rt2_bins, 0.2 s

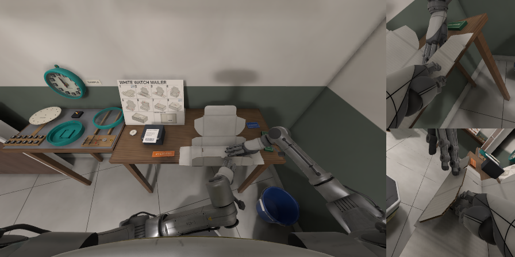R 514 -314 783, 1 4 -100, 4 100 4, 40, tips 31 105 100, 29 155 104, 1 167 108, -19 156 105. L 346 -155 822, 1 0 -100, -87 49 -1, 41, tips 31 -105 101, 29 -155 105, 5 -169 106, -19 -155 107. Base. Head 0 49. Camera 130 -2 1478, 66 0 -75, 0 -100 0

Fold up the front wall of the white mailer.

0 128 128 128 128 128 128 194 128 130 125 128 128 128 130 128 128 128 128 128 109 131 127 128 128 128 156 128 128 128 128 128 128 128 127 127 128 129 128 128 128 128 128 128
